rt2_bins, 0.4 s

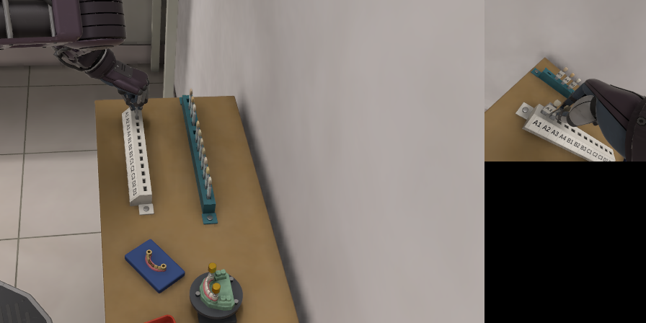R 490 41 63, 11 -5 -99, 94 -32 12, 0, tips 14 33 105, 15 45 106, 5 38 53, -8 36 47, -18 35 43. Base. Camera 215 -922 908, 35 62 -70, 92 -38 12

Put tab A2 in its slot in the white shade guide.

0 128 128 125 128 128 128 255 128 128 128 128 128 128 128 128 128 128 128 128 128 128 128 128 128 128
